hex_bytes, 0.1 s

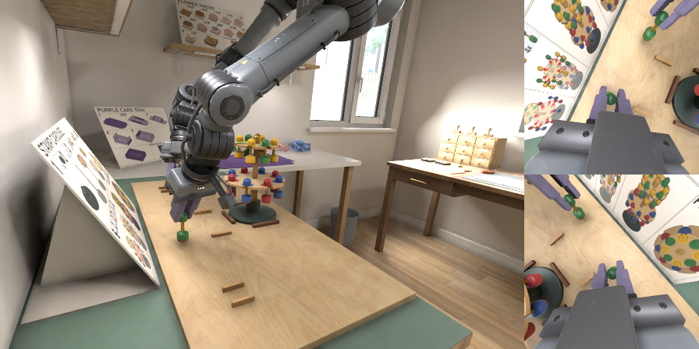R -225 238 732, -1 85 -53, -100 0 1, 19. L -163 248 573, -36 85 38, 71 0 70, 19. Base. Camera 335, 2 25 97, 100 -6 0

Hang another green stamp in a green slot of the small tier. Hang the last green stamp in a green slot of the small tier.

7CC76574B7E27FC82DFFF8448227A77D47FC849FFF800800800
